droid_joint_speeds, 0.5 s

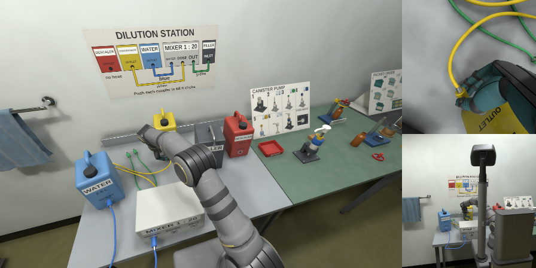R joints -21 49 4 65 -24 59 -53, 573 141 51, 17 -75 -64, 20 66 -73, 12, tips 13 26 105, 20 50 106, 5 50 105. Torso joints 497. Base. Camera 21 136 658, 73 -21 -65, -27 -96 0

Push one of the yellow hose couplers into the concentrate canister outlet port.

[-0.13, 0.07, -0.04, 0.02, -0.23, 0.00, -0.23, 1.00, 0.000, 0.000, 0.000, 0.000, 0.000, 0.000, 0.000, 0.000, 0.000, 0.000, 0.000, 0.000, 0.000]
